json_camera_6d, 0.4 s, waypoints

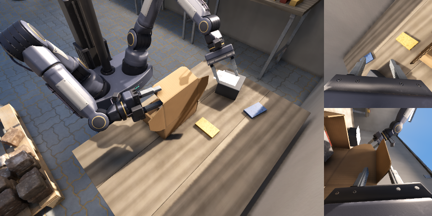R -10 -44 650, 91 -38 18, -17 -73 -66, 53. L 278 -135 766, 39 90 19, -87 29 39, 66. Base. Camera 706, -1 -62 -79
{"right": {"position": [-0.010, -0.044, 0.650], "rotation": [-0.378, -0.567, 0.731, -0.175, -0.732, -0.658], "gripper": 0.053}, "left": {"position": [0.278, -0.135, 0.766], "rotation": [-0.297, 0.313, -0.902, -0.873, 0.295, 0.389], "gripper": 0.066}, "base": [0.000, 0.000, 0.000]}

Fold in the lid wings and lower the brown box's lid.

{"right": {"position": [-0.016, -0.047, 0.633], "rotation": [-0.383, -0.847, 0.368, 0.158, -0.453, -0.877], "gripper": 0.066}, "left": {"position": [0.278, -0.135, 0.766], "rotation": [-0.297, 0.313, -0.902, -0.872, 0.295, 0.390], "gripper": 0.066}, "base": [0.000, 0.000, 0.000]}
